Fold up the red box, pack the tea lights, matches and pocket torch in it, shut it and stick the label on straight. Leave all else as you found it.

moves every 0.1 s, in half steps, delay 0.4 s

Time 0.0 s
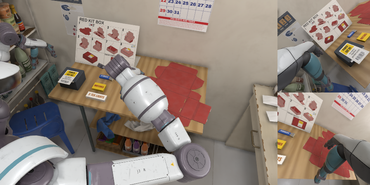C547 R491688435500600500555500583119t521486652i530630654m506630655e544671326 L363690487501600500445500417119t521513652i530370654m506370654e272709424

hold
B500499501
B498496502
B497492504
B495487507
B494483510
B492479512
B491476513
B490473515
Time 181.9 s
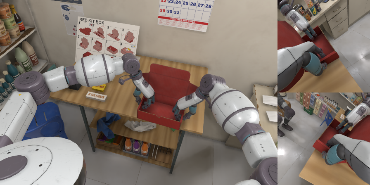C547 R565717411520598496405520522005t530572642i530599654m505597655e600653304 L505717431480598507408479532004t527444647i536419653m506419652e388661403

R505526503497500496500t501515490i500491500m500494500
R504518502497500501500t500504497i500497500m500498500
R498518504t500499500i500501500m500501500
R490518506
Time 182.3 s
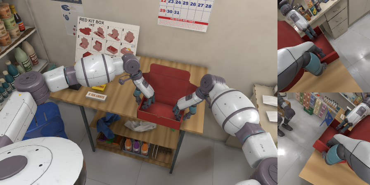C547 R565717411520598496404520522005t530572642i530599654m505597655e600653304 L505717431480598507408479532004t527444647i536419653m506419652e388661403

R482520509t500500499m500502500
R477514510t500501499i500503500
R474478511t500502499i500507501m500505501
R474436511t501506497i500508501m500506501e494470511
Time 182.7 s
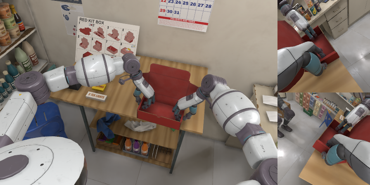C547 R564718411518598496404519522008t529568643i530597654m505596655e600654304 L505717431480598507408479532004t527444647i536420653m506420652e388661403

R477406508501506503500t502511494i500502500m500502500e499456497
R478406502502514508500t502514492i500498500m500499500
R479436493506522514500t502515491i500497500m500497500
R476470490509528518500t502516491i500497500m500497500 L507538499
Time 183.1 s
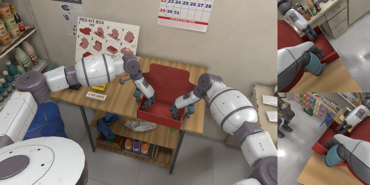C547 R560709412519598495405520522023t529559648i530603655m505601655e599651305 L505717432480598507408478532006t527447648i536422652m506421651e387661403

R473488486508532520500t502517490i500497500m500497500 L507540499
R469492486509532521500t503519489i500497500m500497500
R464494488509532521500t505521487i500497500m500497500e520506441
R461494488509532521500t507524485i500497499m500497500
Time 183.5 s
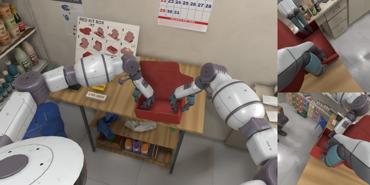C547 R556697409510599497408510539019t527560647i530600655m505598655e602647298 L505718432481598507408479533008t527450649i536423651m506421651e387661403

R461492488509532521500t509526484i500497500m500497500
R461496488509532521500t510529482i500497500m500497500
R459496487509530521500t511531480m500497500
R458498489509530521500t512532479i500497500m500497500 L514538494
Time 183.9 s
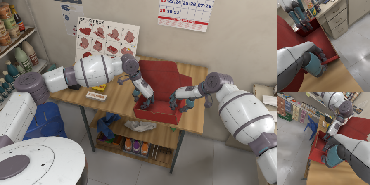C547 R551695405497600503420495560018t524557647i530596654m505594655e606649286 L504718432482598507408481533009t525452649i535425651m506419651e386662403

R455498490509532521500t513533478
R453498491511532522500t513534477i500497500 L516532491
R444496495512532520500t513536476i500497500e505498460 L515528485i498509497
R434500501513532518500t514537474i500497500e502496474 L517532482i498510496
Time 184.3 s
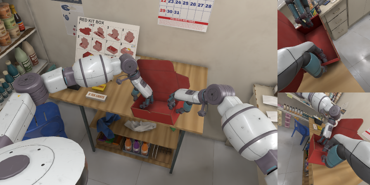C547 R547693402487599511435483574013t525559647i530593654m505591655e609651273 L503719433484598506407483534011t522453649i535427651m507416652e385664403

R425506510516530517500m500497499e500496496 L522534480i498511495
R415516519516526517500t516540472m500496499e499504511 L526536480i498512495
R412524526515524515500t518544470 L529538475i497511495
R407524535518522514500t521549468m500499500 L531536471i497509495
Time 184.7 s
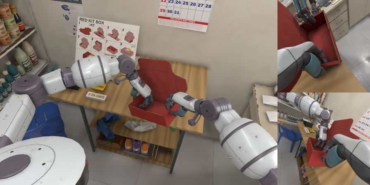C547 R540691398480595522456471585015t523555649i530589654m505592656e610651262 L502720434488599505407487534011t517454649i535430650m507416652e383666403

R508504506498496499500t524557466i500492500m500494500 L502506505500500500500
Rt527561466
Rt520554464 L515504490i498507496
Rt516542467m499486497
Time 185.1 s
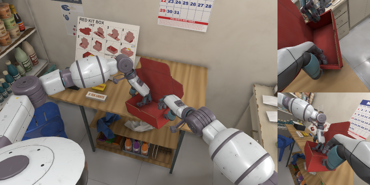C547 R527693397478592534475461589030t516538652i530588654m506588655e610652262 L501721437491600502407491535006t509458648i532441644m507422649e382667402

Ri500490498m499482495
R493500512i500488497m499479494
Rt513537470i499486497m499477493
Rt512537470i499484496m499475492 Li497510494
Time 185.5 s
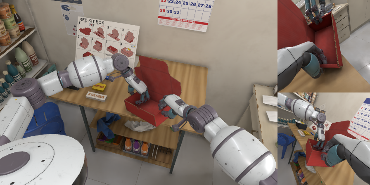C547 R533692397478594527466466588008t529564645i530590656m506596659e610651260 L500720439495600499406496535005t512454649i534437646m507419652e379670402

Ri499483496m499473491
Rt512537471i499482495m500471489
Rt511537471i499481495m500470488
Ri499480494m501469487
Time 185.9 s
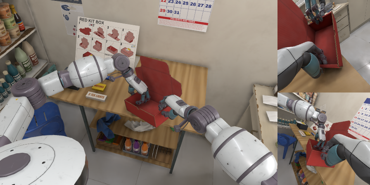C547 R533692397478594527466467588007t530564646i531588656m506595659e610651260 L500721439495600499407496535005t512454649i534437646m507419652e380670402

Rt511538472i499480494m501468486
Ri499479493m501467484
Rt510538472i498478493m501466483
Ri498478493m501465482
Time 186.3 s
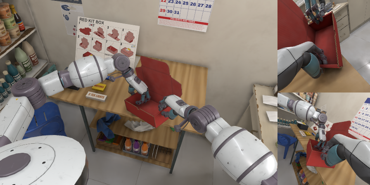C547 R533692397477594526465467588006t529562647i531586655m506592659e610651260 L500721439495600500407495535005t512454649i534438645m507419652e380669402

Ri499478492m501464481
Rt510540471i499477492m501464481
Rt510540471i499476492m501463481
hold
Rt511542470i500477492m504463480
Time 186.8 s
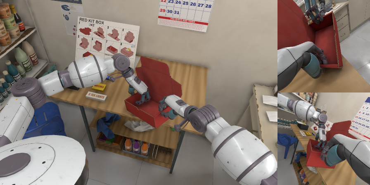C547 R532693397477594526465467588006t529561647i530585655m506591659e610651261 L500721439495600500407495535005t512454649i534438645m507419652e380669402

Rt514544469i500480493m509464481
Rt515545468
Rt516546467i500482494m510464480
Rt517547466
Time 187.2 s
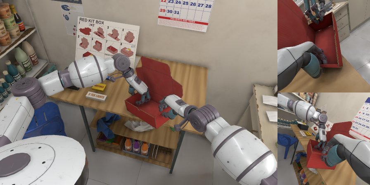C547 R532692397476594526465467587007t523557649i529580654m498588657e610651261 L501721439494600501407494535005t512453649i534437646m507419652e380669402

Rt517547466i500484495m509464480
Rt516548465i500485495
Ri499486495
Rt515548464i499487495
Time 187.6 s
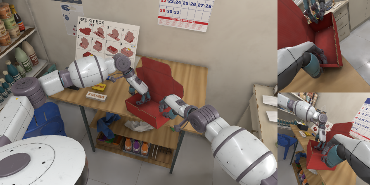C547 R532692398477593527465466587006t523555650i530577653m500586657e610651261 L501721438493600501406493535005t512453649i534437646m507419652e380668402

Rt514548464i499488496
Ri499488496
Ri498489496
Ri498489497
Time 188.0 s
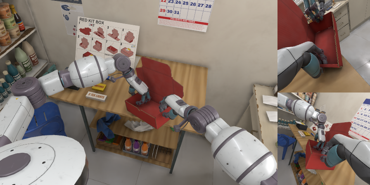C547 R533692398478593528467465588006t526555650i531577653m509584656e610651260 L501721438493600501406493535005t512453649i534437646m507419652e380668402

Ri498490497
Ri499490497
Rt513548464i499491497
hold
Rt512548465i499492498
Ri500492498
hold
Ri500493498
hold
Ri499494498
Rm498465481
Rt511548464
Ri500495498
Rt513547465i500495499
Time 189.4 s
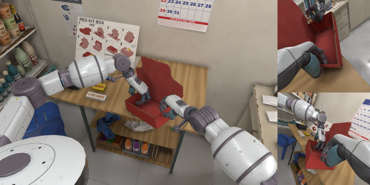C547 R533692398478593529467465587006t527555650i530579654m509585656e610651260 L501721438493600501407493535005t512453649i534437645m507419652e380669402

Ri501496499m502465481
hold
Ri501497499
Rt515547465
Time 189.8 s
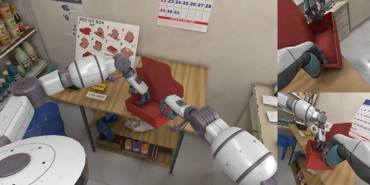C547 R533692398477593529466465587006t524555650i530578654m504585656e610651260 L501720438493600501406493535005t512453649i534437645m507419652e380668402

Ri500498500
hold
Ri499499500
hold
Rt516547465i499500500
hold
hold
Ri500501500
Ri501501500
hold
hold
Ri500501500
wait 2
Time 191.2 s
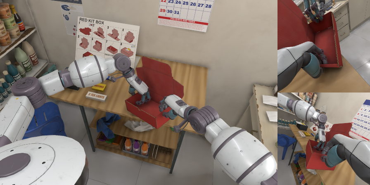C547 R533692397477593529465465587007t524556650i530581654m504585656e610651260 L501720438493600501407493535005t512453649i534437645m507419652e381668402

hold
hold
hold
Rt517547465
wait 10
Rm503465481
hold
hold
hold
hold
Rt510547465
Ri500499500m495465481
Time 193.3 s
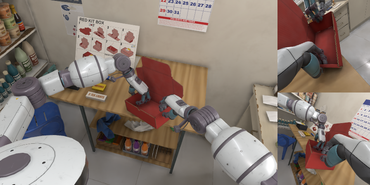C547 R533692398478593529466465587007t529556649i530581654m512585656e610651260 L500721439493600501407493535005t512453649i534438645m507419652e380669402

Rt509547465
hold
hold
hold
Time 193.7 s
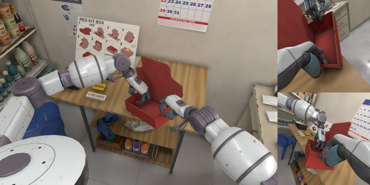C547 R533692398478593529466465587007t529556649i530582654m511585656e610651260 L500721439493600501407493535005t512453649i534437645m507419652e380669402

hold
hold
hold
hold
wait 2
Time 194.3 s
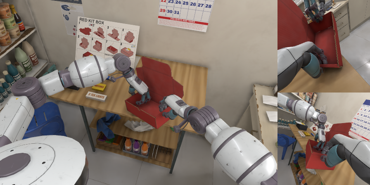C547 R533692398478593529466465587007t525556649i530581654m507585656e610651260 L501720438493600501407493535005t512453649i534437645m507419652e380668402

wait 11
Rt512547465
Rm501465481
hold
hold
Rm506464481
Rt517546465
hold
hold
hold
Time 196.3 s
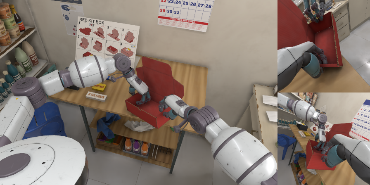C547 R532692397477593528465465587007t521556649i530581654m501586656e610651260 L501720438493600501406493535005t512453649i534437645m507419652e381668402

Rt518547465
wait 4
Rt519546465
hold
hold
Rm506464481
hold
Rt518546465
hold
hold
Rt512546465
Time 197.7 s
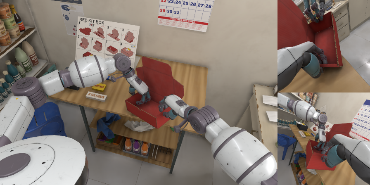C547 R533692398477593529466465587006t525556649i530581654m506586656e610651260 L501720438493600501406493535005t512453649i534437645m507419652e380668402

hold
hold
hold
Ri499499499
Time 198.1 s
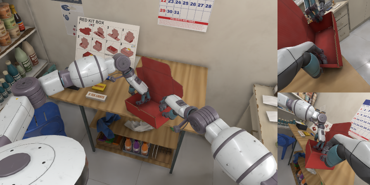C547 R533692398478593529466465587007t528556649i530581654m510586656e610651260 L501721438493600501407493535005t512453649i534437645m507419652e380669402

Rt511546465
Rt511546466
hold
Rm498464481
Rt511546466i500498500
hold
Ri500499500
Ri501501500
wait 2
